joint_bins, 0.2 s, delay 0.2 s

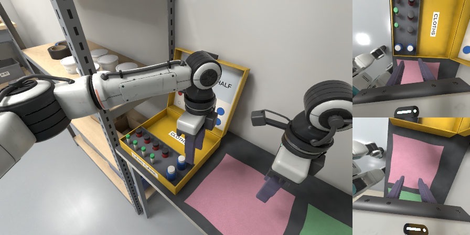R joints 102 55 -105 124 -87 81 14, 372 -212 136, 1 2 -100, 81 -59 0, 49. L joints 85 5 -84 76 85 -94 -46, 471 -33 138, -1 -1 -100, 89 -46 -1, 49. Torso joints 374. Base. Head 3 41. Camera 154 4 551, 75 4 -66, 5 -100 0

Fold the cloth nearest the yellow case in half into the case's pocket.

128 130 128 128 129 129 123 97 128 125 128 123 129 128 125 97 128 128 128 128 128 128
